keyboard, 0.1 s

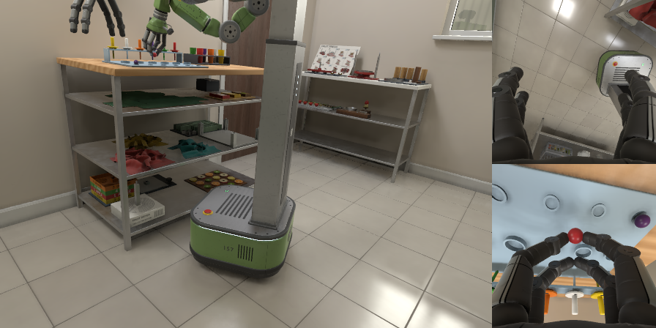R -432 36 1526, -30 94 17, -51 0 -86, 15, tips 18 -13 147, 18 18 147, -18 7 144, -18 -8 144. L -416 -24 955, 0 100 0, 29 0 96, 126, tips 18 74 147, 18 -74 147, -18 -74 147, -18 74 147. Base. Camera 962, 2 34 94, 100 -7 0

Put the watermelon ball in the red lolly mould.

R> d6 r6 w22 x15
